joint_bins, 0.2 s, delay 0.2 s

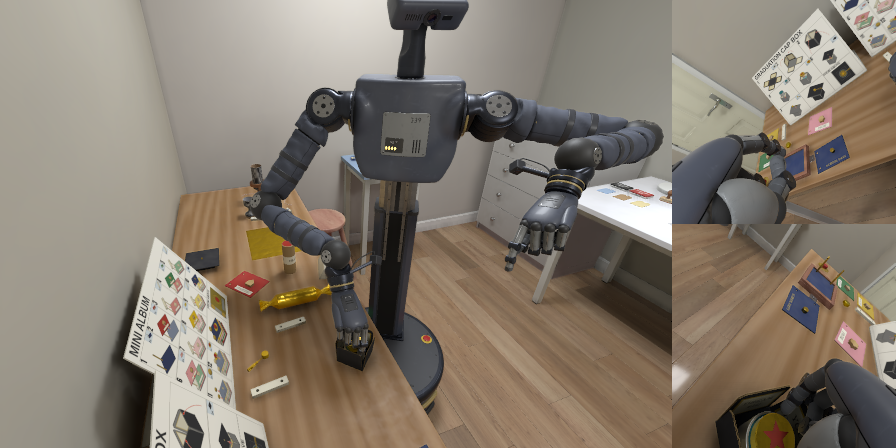R joints 25 33 -59 103 19 -56 32, 468 -74 54, 0 0 -100, 87 50 0, 31, tips 15 15 124, 15 78 126, 6 44 73, -10 41 65, -21 40 57. L joints 42 82 -43 134 66 -50 12, 453 259 333, 24 4 -97, -75 64 -16, 0, tips 33 -78 95, 29 -110 121, 5 -40 64, -9 -38 59, -21 -38 54. Torso joints 786. Base. Camera 1036 -13 711, -85 -17 -49, -19 98 0

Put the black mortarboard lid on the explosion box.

131 130 130 135 132 121 128 82 128 128 128 128 128 128 128 128 128 128 128 128 128 128 128 128 128 128 128 128 128 128 0 128 128 128 128 128 128 128 128 128 128 128 128 128 128 128 128 128 128 128
